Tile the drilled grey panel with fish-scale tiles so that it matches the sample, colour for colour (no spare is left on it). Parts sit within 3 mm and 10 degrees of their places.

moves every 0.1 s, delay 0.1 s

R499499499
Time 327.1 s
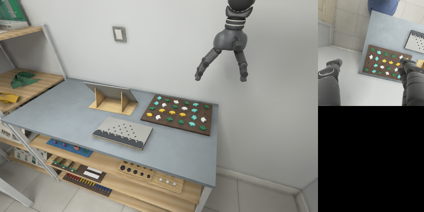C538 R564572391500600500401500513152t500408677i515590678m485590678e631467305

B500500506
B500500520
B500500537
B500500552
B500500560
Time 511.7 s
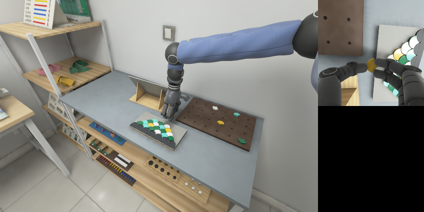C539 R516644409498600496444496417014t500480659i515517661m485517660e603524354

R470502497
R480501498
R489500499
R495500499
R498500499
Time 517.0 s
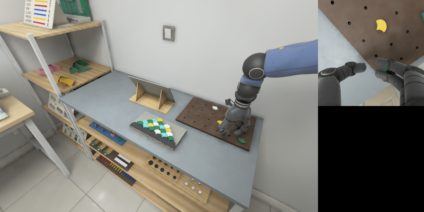C538 R592643375503600502595496531021t500477659i515521661m485521660e660507309

R522501491499481499500
R513501494500487499500
R506500496500493499500
R502500497
hold
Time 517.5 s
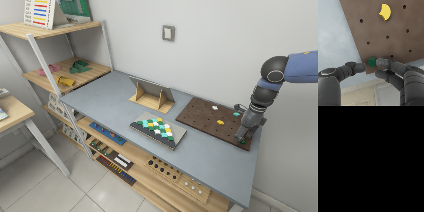C538 R603644371503600503580496560021t500477659i515521661m485521660e670514300

R500499500
hold
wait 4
R498498499
hold
hold
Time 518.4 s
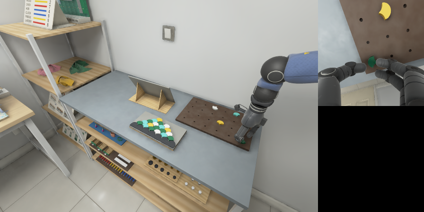C538 R603644371503600502580496560021t500477659i515521661m485521660e670514300

hold
R500504499
R501510499
R501514499501500500500
R500513500
R499510499
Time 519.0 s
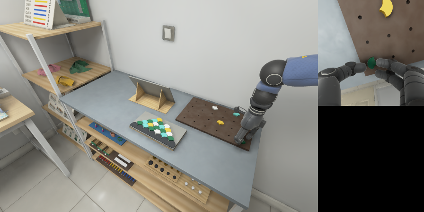C538 R604648371503600502580496560021t500477659i515521661m485521660e670517301

R499507499t500506500i500495500m500496500
R499504499t500507500i500494500m500495500
Rm500495500e503509500
Rt500499499i500499499m500499499
Rt500501498i500497497m500498498
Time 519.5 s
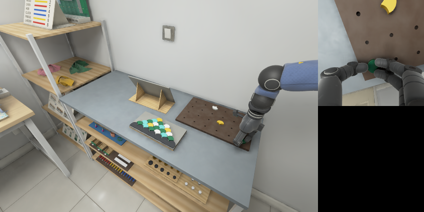C538 R604652371503600503580496560014t500481660i515518662m485519661e671520301

Rt500503497i500496497m500497498
Rt500505497m500496498
R499498499i500496498
R499495499t500504498
R499490499
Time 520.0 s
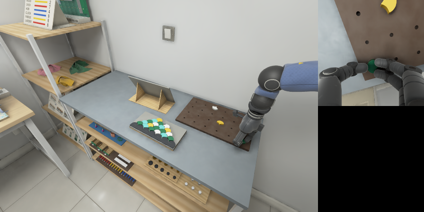C538 R604653371503600503580496560014t500481658i515518660m485518660e671521301

R499487499
R498487500500501500500
R492489502500506499500
R484490505500513499500
R471492509499523500500
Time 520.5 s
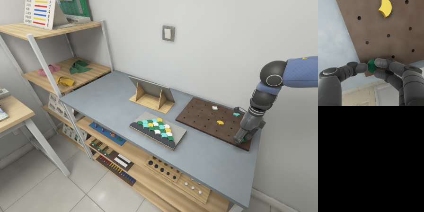C538 R603648372503600503582495557014t500481658i515518660m485518660e670518301

R460493513499532500500
R454494514500538500500e470499536
R453494515500539500500e469500535
R452495515500540500500e468503535
R451497515500541500500e469507534
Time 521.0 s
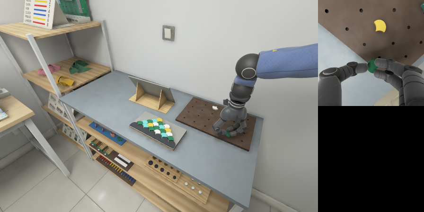C539 R583644378505600500600495502014t500481658i515518660m485518660e657517317

R450497516500542500500e468509533
R450498516500542500500e467511532
R450498516501542500500e467513530
R450499515501542500500e467513528
R450499515500542500500e467513526
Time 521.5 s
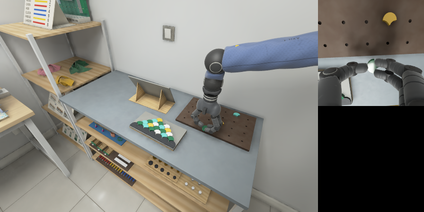C539 R557644387504600497573495431014t500481658i515518660m485518660e638521335

R450500516500542500500e462501524
R451500516500542500500e461499522
R451499516501541500500e465505520
R453501515501540500500e464502518
R456501514501538500500e465501516
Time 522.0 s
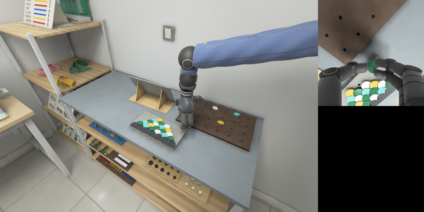C539 R531644395501600495503495400014t500481658i515518660m485518660e618522347

R461500511501532500500e472506513
R468501509500527501500e479513511
R477500507500520501500
R485500504501513500500
R491500502501507500500
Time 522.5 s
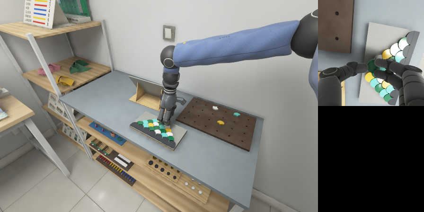C539 R513645402498600495450495414014t500481658i515518660m485518660e603525354

R495499500
R498499499
Rt500503499m500495497
R499499499500501500500
hold
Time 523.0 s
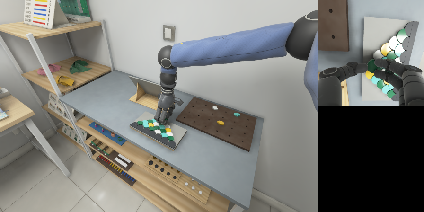C539 R510646402498600496445496417014t500481658i515518660m485518660e602526355

hold
hold
hold
hold
R500500499501500499500
R501502499502500497500
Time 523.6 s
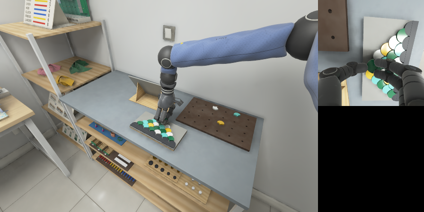C539 R510646402497600496444495417014t500481659i515517660m485518659e602526355

R502503499503501496500
R501503500503501497500
R501503500
R500504500
R499504499
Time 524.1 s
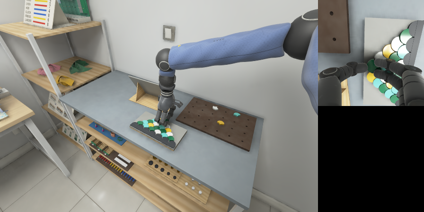C539 R512648403502600500443501418014t500481659i515517660m485518659e600526355

R499503499
R499502499
R499501499
R499501499
R499500499
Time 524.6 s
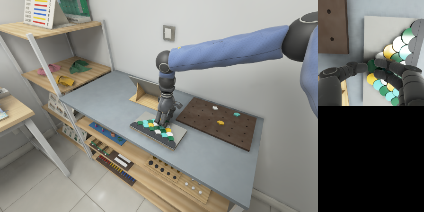C539 R511650402502600500443501418014t500481659i515517660m485518659e600527356

hold
hold
Ri500498499m500498499
Rt500501500i500499500m500499500
Rt500499500i500501500m500501500
Rt500497500i500503500m500503500
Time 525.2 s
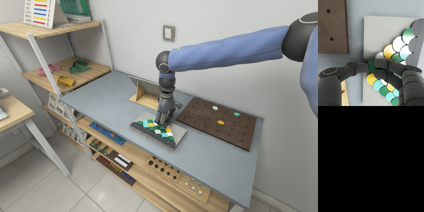C539 R511650402502600500443501418014t500480659i515517660m485518659e600528356

Rt500497500
Ri500503500
hold
hold
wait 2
R499491499t500495500i500505500m500505500
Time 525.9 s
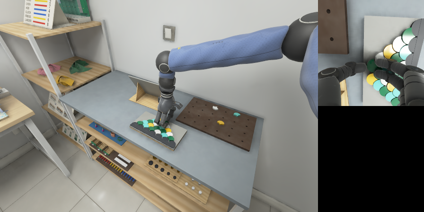C539 R511650402502600500443501418020t500478659i515520660m485520659e600528356

R499481499e494480497
R499468499e493464493
R499457499m500502501e496464491
R498450495e501470490
R499450488e503469488
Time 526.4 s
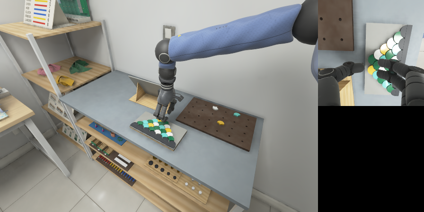C539 R512635402502600500443501418030t500473659i515525660m485525660e599515353

R498454478e500457483
R497460467e501460482
R495467460e507474485
R496475459e510484488
R497483466
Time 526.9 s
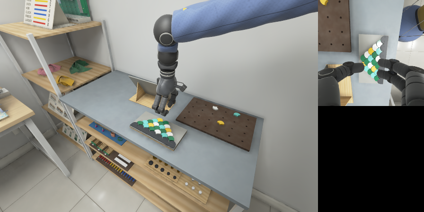C538 R510614387502600501443502418030t500472659i515525660m485526660e602496344

R497488475
R497493484
R498496492
hold
hold
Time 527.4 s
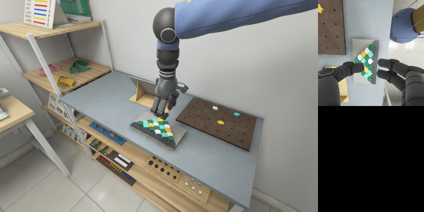C539 R510610378502600501443501418030t500472659i515525660m485526660e605492341

hold
hold
hold
hold
hold
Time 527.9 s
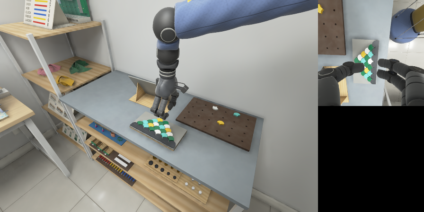C539 R510610378502600500443501418030t500472659i515525660m485526660e605492341

hold
hold
hold
hold
hold
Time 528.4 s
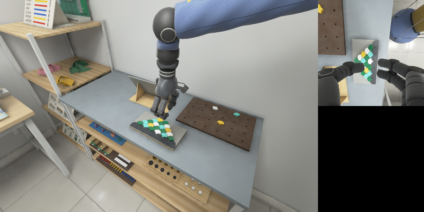C539 R510610378502600500443501418030t500472659i515525660m485526660e605492341

done
